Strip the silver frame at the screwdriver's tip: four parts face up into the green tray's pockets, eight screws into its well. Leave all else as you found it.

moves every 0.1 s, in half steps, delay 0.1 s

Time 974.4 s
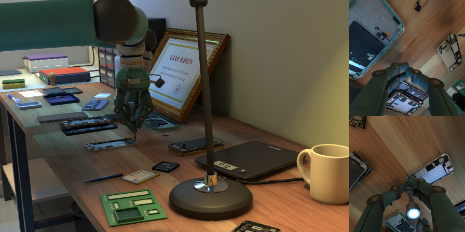C514 R470583556500600500401500513004t500490645i512509646m488513645e470512482 L466587595481595477466472410000t500506645i512496646m488497646e405526628

hold
R500502500
hold
R500504500
R500504500
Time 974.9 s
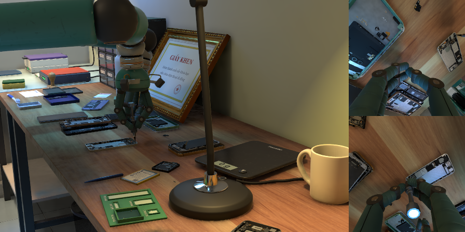C514 R470583556500600500401500513004t500490645i512509646m488513645e470512482 L466587595481595477466472410000t500506645i512496646m488497646e405526628

R500504500
R500504500
hold
hold
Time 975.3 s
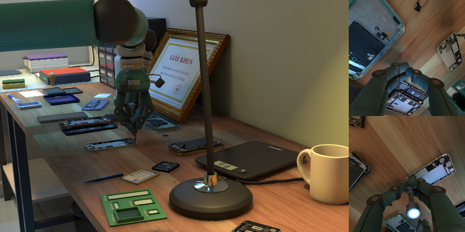C514 R470583556500600500401500513004t500490645i512509646m488513645e470512482 L466587595481595477466472410000t500506645i512496646m488497646e405526628

hold
Rt500516493i500494498m500482492
Rt500518491i500492497m500481491
Rt500520490i500490496m500479490
Rt500521489i500489496m500478490
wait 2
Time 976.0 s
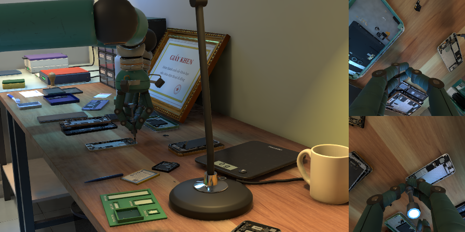C514 R470583556500600500401500513003t500490645i512509646m488513645e470512482 L466587595481595477467472410000t500506645i512496646m488497646e405526628

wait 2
R500498500
R500494500
R500494500t500518490i500492496m500480490
R500496500t500514493i500495497m500483492
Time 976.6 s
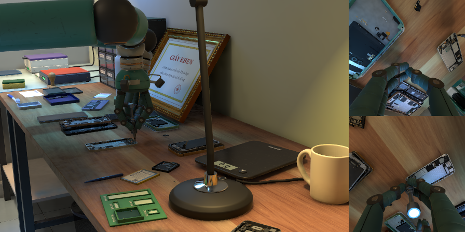C514 R470583556500600500401500513003t500490645i512509646m488513646e470512482 L466587595481595477467472410000t500506645i512496646m488497646e405526628

R500498498
R498498498i500495498
R498502498
hold
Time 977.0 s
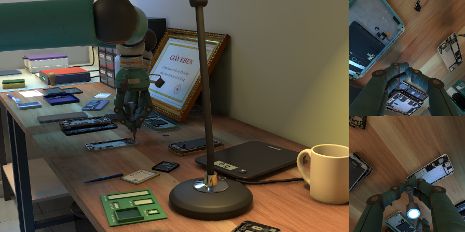C514 R470583555500600500401500513004t500490645i512509646m488513646e470512482 L466587595481595477466472410000t500506645i512496646m488497646e405526628

R500504500
R500504500
R500504500
R500504500
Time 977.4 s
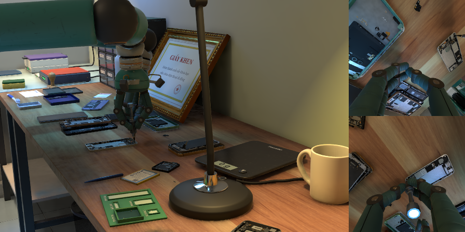C514 R470583555500600500401500513004t500490645i512509646m488513646e470512482 L466587595481595477467472410000t500506645i512496646m488497646e405526628

hold
Rt500516493i500493498m500482492
Rt500518491i500492497m500481491
Rt500520490i500490496m500479490
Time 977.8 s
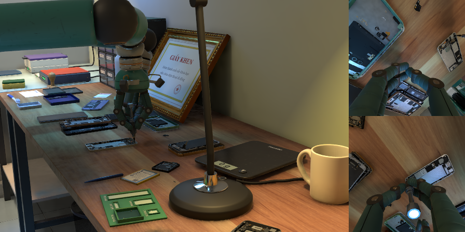C514 R470583555500600500401500513004t500490645i512509646m488513645e470512482 L466587595481595477467472410000t500506645i512496646m488497646e405526628

Rt500521489
Ri500489496m500478490
Rm500478489
hold
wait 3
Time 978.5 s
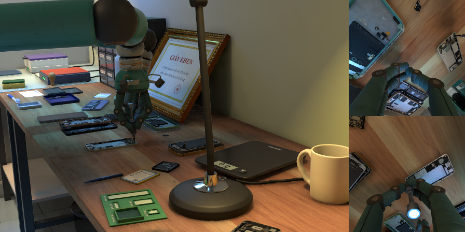C514 R470583555500600500401500513003t500490645i512509646m488513645e470512482 L466587595481595477466472410000t500506645i512496646m488497646e405526628

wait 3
R500500500
R500498500
hold
R502498502t500515492i500494497m500482492
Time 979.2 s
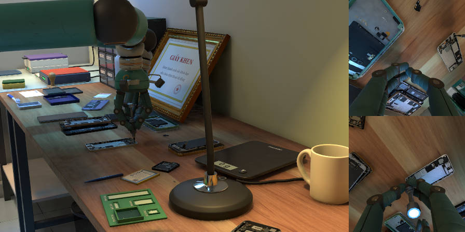C514 R470583555500600500401500513003t500490645i512509646m488513645e470512482 L466587595481595477467472410000t500506645i512496646m488497646e405526628

Rt500514493i500495497m500483492
R500502500
R498504500
R500504500
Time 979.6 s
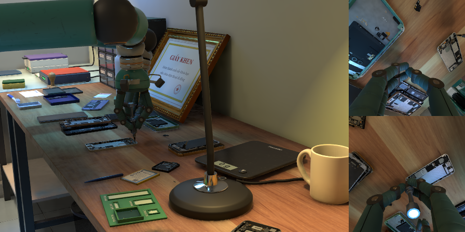C514 R470583556500600500401500513004t500490645i512509646m488513645e470512482 L466587595481595477466472410000t500506645i512496646m488497646e405526628

R500504500
hold
Rt500517492i500493498m500482492
Rt500519491i500491497m500480491
